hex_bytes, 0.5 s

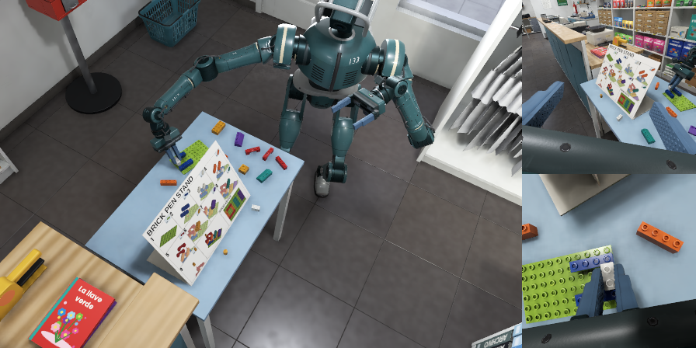R -266 1394 953, 35 87 -35, -72 1 -70, 14. L 337 1045 905, -84 20 -51, -44 31 84, 110. Base. Camera 1447, 4 84 54, 100 -5 0

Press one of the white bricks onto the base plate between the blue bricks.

7C580186A800800800EDB800800800800800800000800800800
